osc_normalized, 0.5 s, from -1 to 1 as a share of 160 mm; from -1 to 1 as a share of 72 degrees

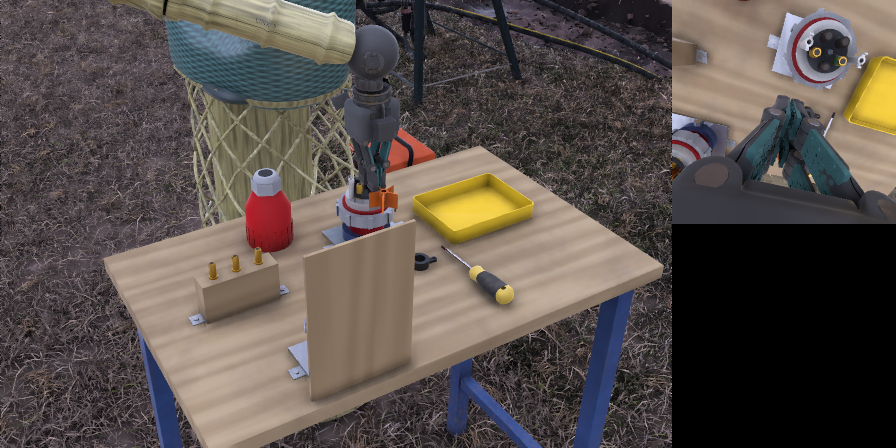R 693 -210 190, -1 2 -100, 7 100 1, 1. Base. Camera 1723 -944 913, -71 45 -54, 55 84 -2

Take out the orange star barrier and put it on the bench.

[0.106, -0.041, -0.670, 0.000, 0.000, 0.000, 1.00, 0.000, 0.000, 0.000]
